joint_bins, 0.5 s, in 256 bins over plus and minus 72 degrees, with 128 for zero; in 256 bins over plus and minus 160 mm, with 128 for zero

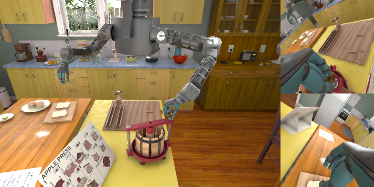R joints -33 48 28 128 61 -64 -8, 391 -398 1202, 1 1 -100, 94 34 1, 36, tips 15 22 124, 24 72 126, 6 72 125, -10 40 66. L joints 6 85 -36 97 122 -66 -105, 346 439 1122, -1 0 -100, 13 99 0, 11, tips 16 -33 124, 24 -59 125, 6 -58 125, -10 -44 56. Torso joints 738. Base. Camera 1208 697 1692, -79 -43 -44, -48 88 0

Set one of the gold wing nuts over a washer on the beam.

128 128 128 128 128 128 128 95 128 128 128 128 128 128 128 128 128 128 128 128 128 127 128 127 129 128 127 0 128 128 128 128 128 128 128 128 128 128 128 128 128 128 128 128
